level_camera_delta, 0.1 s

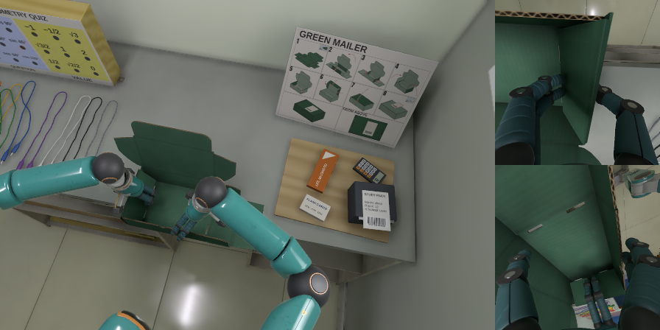R -130 953 284, -28 96 7, -54 -10 -83, 126, tips 0 -79 143, 12 78 145, -12 75 145. L -299 975 341, 4 100 4, -98 3 21, 35, tips 0 26 146, 12 -26 147, -12 -26 147. Base. Camera 1855, 2 91 42, 100 -3 0

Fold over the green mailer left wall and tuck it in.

R533495495516503505500t500495497i500504497m500503497 L497507501500500502485t500493498i500508499m500508499
